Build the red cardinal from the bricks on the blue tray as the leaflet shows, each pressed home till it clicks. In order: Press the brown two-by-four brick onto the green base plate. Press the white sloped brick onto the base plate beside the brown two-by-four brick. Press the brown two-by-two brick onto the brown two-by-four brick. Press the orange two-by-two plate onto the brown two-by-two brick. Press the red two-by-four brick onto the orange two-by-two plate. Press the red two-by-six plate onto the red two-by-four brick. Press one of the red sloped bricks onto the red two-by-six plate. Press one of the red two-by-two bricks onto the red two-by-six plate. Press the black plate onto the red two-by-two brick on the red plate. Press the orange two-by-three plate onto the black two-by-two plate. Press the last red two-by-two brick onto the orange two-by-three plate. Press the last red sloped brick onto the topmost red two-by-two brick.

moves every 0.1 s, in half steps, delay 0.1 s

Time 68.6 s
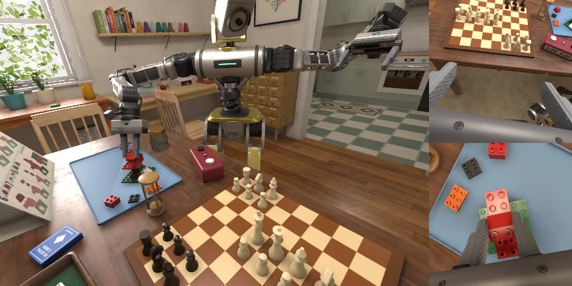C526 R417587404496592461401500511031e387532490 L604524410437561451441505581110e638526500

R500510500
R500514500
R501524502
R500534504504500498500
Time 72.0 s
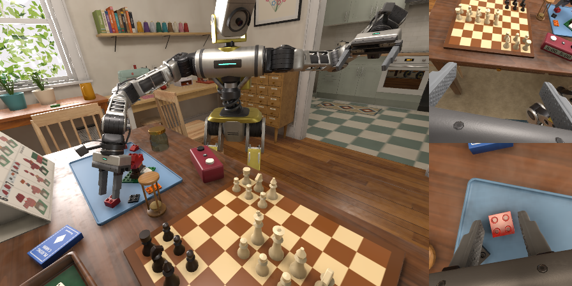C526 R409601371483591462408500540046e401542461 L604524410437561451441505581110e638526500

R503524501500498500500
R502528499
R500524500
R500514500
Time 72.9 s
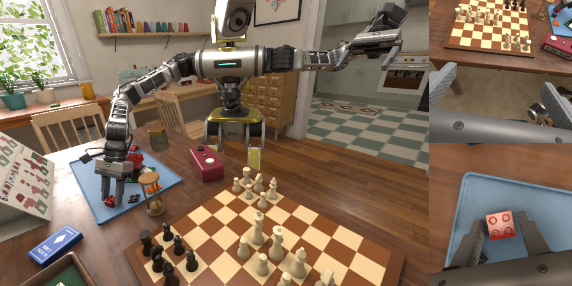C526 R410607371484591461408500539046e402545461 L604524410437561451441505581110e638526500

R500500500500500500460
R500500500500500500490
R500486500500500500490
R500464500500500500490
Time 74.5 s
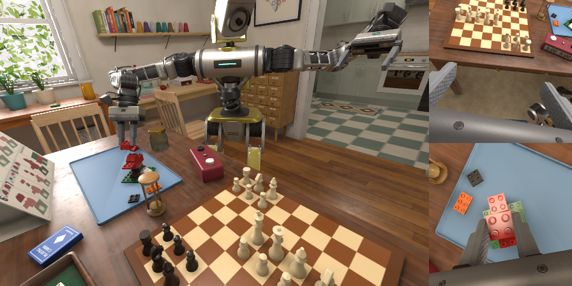C526 R417575407493591458401500515030e386529493 L604524410437561451441505581110e638526500

R503534514
R502518504500498500500
hold
hold
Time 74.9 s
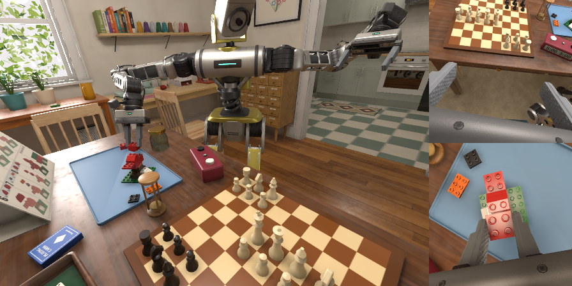C526 R418580412495591458401500511030e385528498 L604524410437561451441505581110e638526500

R499508498
R499516498
R501518497
R501518497
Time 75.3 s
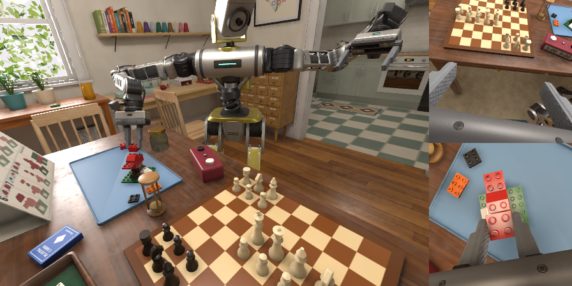C526 R418582412495591458401500510030e385529498 L604524410437561451441505581110e638526500

R499518498500498500500
R500516500
R500512500
R500510500
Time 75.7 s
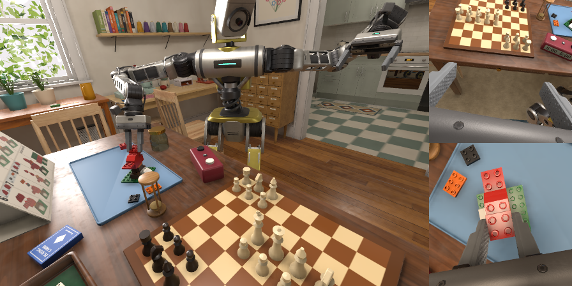C526 R418586412496591458400500510030e385530498 L604524410437561451441505581110e638526500

R500512500
R500520500502500499500
R499532498505500497500
R501532497e503506487
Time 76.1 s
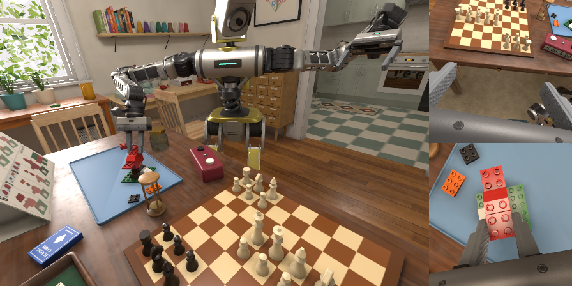C526 R418587412496591458400500510030e385530498 L605524410437561451441505581110e638526500

R499534498e502504490
hold
R499524498
R499514498504500498500
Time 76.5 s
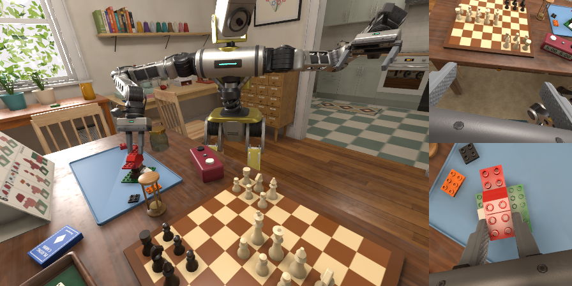C526 R418588412496591458400500510030e385530497 L605524411437561451441505581110e638526500

R499512498
R499512498502500499500
hold
hold
R499512498502500499514
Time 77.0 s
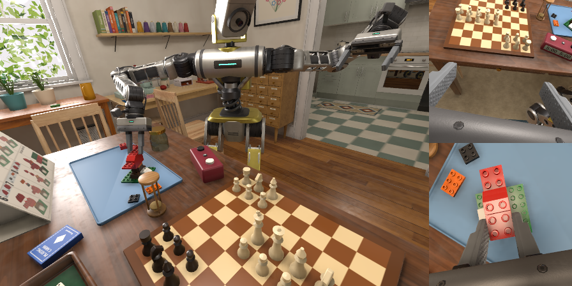C526 R418587412496591458400500510030e385530497 L605524410437561451441505581110e638526500

hold
hold
hold
R501494502
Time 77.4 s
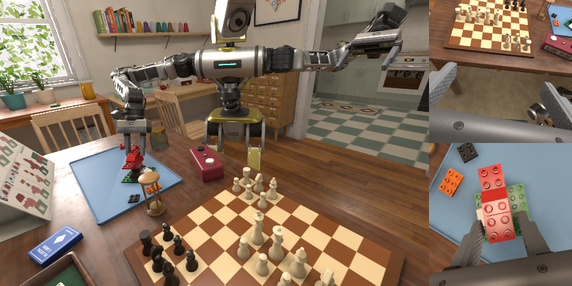C526 R418589412496591459400500510044e385530497 L604524410437561451441505581110e638526500

R500476500
R500456496
R505446478504496500500
R509450455509490500500
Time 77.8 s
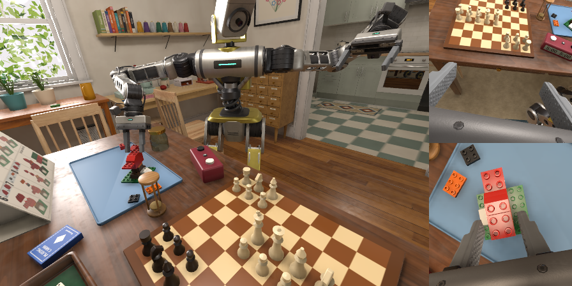C526 R418584411496591459400500510044e385529497 L604524410437561451441505581110e638526500

R513480431511486499500
R518512418513484500500
R518532413516484501500
R518538413514484502500
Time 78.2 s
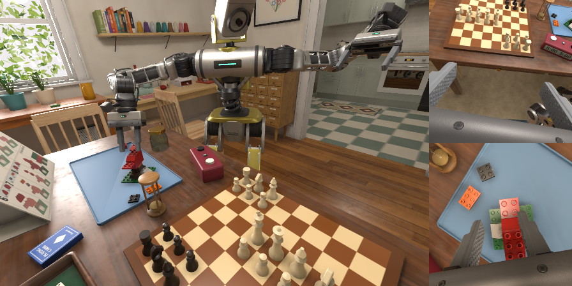C526 R421579398500594466400500500044e389532481 L604524410437561451441505581110e638526500

R517546416512484501500
R514556424512486501500
R510570444510490502500
R507578463505492502500
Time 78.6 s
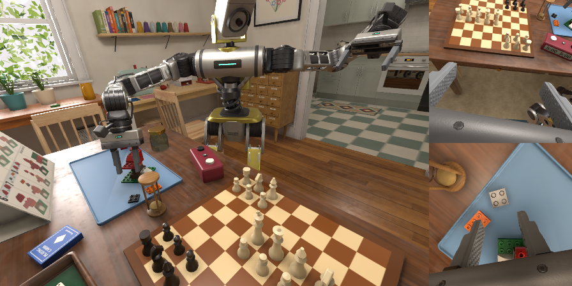C526 R424589380503597477401501488044e399537461 L604524410437561451441505581110e638526500

R502570481
R499552494
R499528498
hold
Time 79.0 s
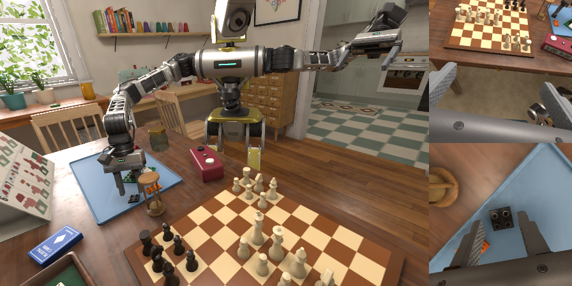C526 R425603375503598480401500485044e406542455 L604524410437561451441505581110e638526500

hold
hold
R498508501500500500497
R501516502
